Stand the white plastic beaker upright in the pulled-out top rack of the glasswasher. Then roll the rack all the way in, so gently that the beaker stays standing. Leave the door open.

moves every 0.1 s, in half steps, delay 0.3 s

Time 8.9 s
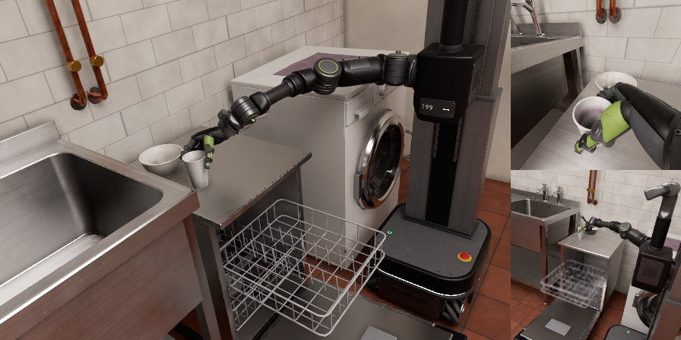C530 R438640514459574447421500561084t516498613i525600610m507602614r489602610l471598591e546602562

Rt500503500i500498501m500497500r500498501l500498501
Rt500505500i500496501m500495500r500496501l501497502
Rm500495500r500496501
Rt500504500m500495500r500496501
Rt500504500m500495500r500494500l500498501
Rt500505500m500495500l500497501
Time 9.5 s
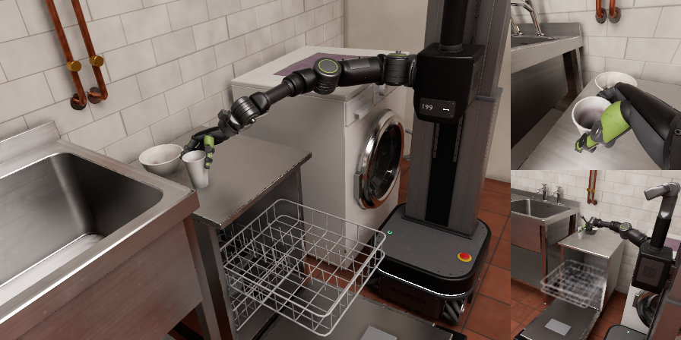C530 R438640514459574447421500561082t516500613i525598610m507600614r489600611l471596592e545602563

Rm500495500r500496500
Rt500504500m500495500r500496500
Rt500504500i500504499m500495500r500495500l500502499
Rt500504500m500495500l500503499
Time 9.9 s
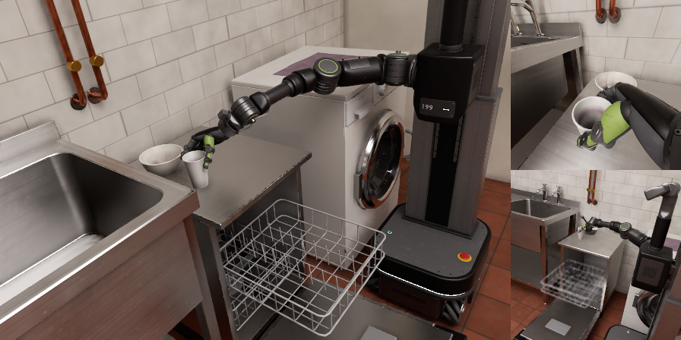C530 R438640514459574447421500561073t516505613i525596611m506594614r489593611l471593593e545602563

Rt500504500m500495500r500496500
Rt500504500m500495500r500495500l500504498
Rt500503500i500499500m500499500r500502500l500501499
Rt500508500i500497501m500499500
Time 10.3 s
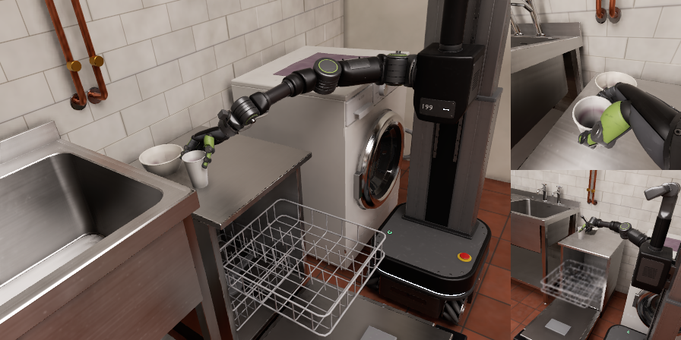C530 R438640514459574447421500561068t516510613i525600610m506588614r489587611l471594593e545602563

R504494501t500509500i500496501l500501499
R506476499m500497500
R507458498m500495500
R517444485m500494500l500501500
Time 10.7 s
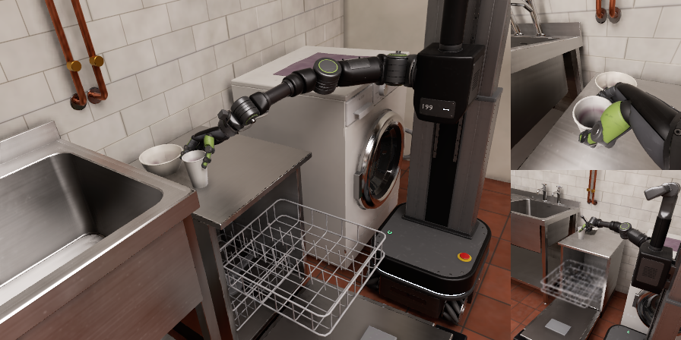C530 R438640514459574447421500561065t516512613i525598610m506588614r489588611l471595592e545602563

R531446471
R552460447
R569476430
R580486416500498500500e507480495
